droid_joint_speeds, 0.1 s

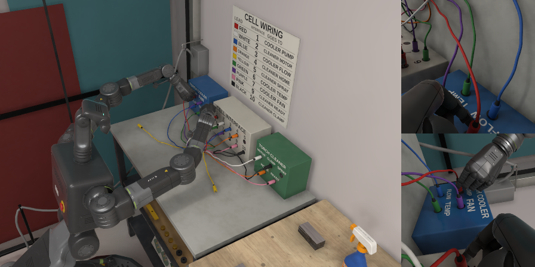R joints 106 -2 -90 45 109 -22 -59, 738 165 117, 72 25 -65, 2 93 37, 2, tips 17 34 124, 16 57 126, 7 45 62, -10 43 55, -22 42 51. L joints 119 39 -103 43 116 -65 -115, 737 396 115, 71 32 -63, 2 88 47, 1, tips 14 -37 124, 16 -59 127, 6 -45 63, -10 -43 56, -22 -42 51. Torso joints 173. Base. Camera -132 -1242 1215, 40 70 -59, 87 -49 0

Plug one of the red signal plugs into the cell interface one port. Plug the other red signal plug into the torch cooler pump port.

[-0.01, 0.00, 0.01, -0.01, 0.01, -0.01, -0.02, 1.00, 0.000, 0.000, 0.000, 0.000, 0.000, 0.000, 0.000, 0.000, 0.000, 0.000, 0.000, 0.000, 0.000, 0.000, 0.000, -0.02, -0.05, 0.02, -0.10, 0.01, -0.02, -0.05, 1.00, 0.000, 0.000, 0.000, 0.000, 0.000, 0.000, 0.000, 0.000, 0.000, 0.000, 0.000, 0.000, 0.000, 0.000, 0.000, 0.000, 0.000, 0.000, 0.00]
